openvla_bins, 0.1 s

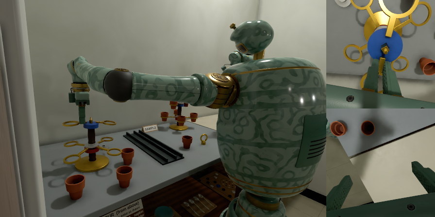R 462 -129 1199, -4 98 20, -49 -20 85, 110. L -331 49 735, -5 98 19, 49 19 -85, 9. Base. Camera 408, 4 -98 -20

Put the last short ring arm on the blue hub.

128 128 128 128 128 128 255 128 129 128 128 127 128 0 128 128 128
